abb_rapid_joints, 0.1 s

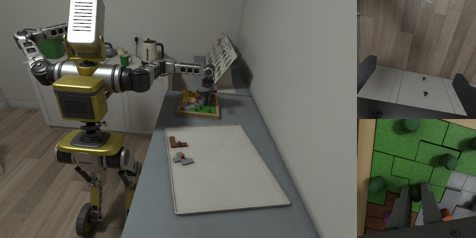R joints 84 3 89 97 96 92 54, 313 -547 36, 0 0 -100, -44 90 0, 14. L joints 116 48 -101 90 -73 98 -138, 469 254 195, 0 0 -100, 0 100 0, 110. Torso joints 363. Base. Camera -833 -462 644, 84 5 -54, 9 -99 4
T_ROB_R: MoveAbsJ [83.9,3.4,88.9,97.0,96.0,92.0,53.8], vmax, fine, tool0;
T_ROB_R: g_MoveTo 14.5;
T_ROB_L: MoveAbsJ [116.0,47.8,-101.4,90.1,-72.7,98.0,-138.1], vmax, fine, tool0;
T_ROB_L: g_MoveTo 110.0;
Set_torso [362.9];
Set_base [0.0,0.0,0.0];

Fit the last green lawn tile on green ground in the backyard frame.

T_ROB_R: MoveAbsJ [83.9,3.4,89.0,97.0,96.0,91.9,53.9], vmax, fine, tool0;
T_ROB_R: g_MoveTo 29.5;
T_ROB_L: MoveAbsJ [116.0,47.7,-101.4,90.1,-72.7,98.0,-138.1], vmax, fine, tool0;
Set_base [-0.1,0.0,0.0];
